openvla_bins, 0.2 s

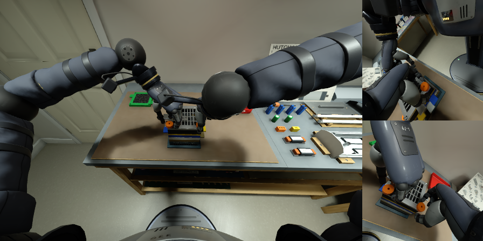R 63 12 409, -1 67 74, 9 -74 67, 22, tips 15 21 124, 15 72 125, 6 43 74, -10 41 66, -21 39 60. L -40 9 411, 0 67 74, -90 -33 30, 22, tips 15 -21 124, 15 -72 125, 6 -44 74, -10 -40 66, -22 -39 60. Base. Head 0 48. Camera 466, 0 -67 -74

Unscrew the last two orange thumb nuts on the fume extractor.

128 128 128 128 185 190 33 128 135 128 128 123 128 128 128 128 128 128 128 128 128 128 128 128 128 127 184 190 36 128 122 128 128 133 128 128 128 128 128 128 128 128 128 128 128 128 128 128 128
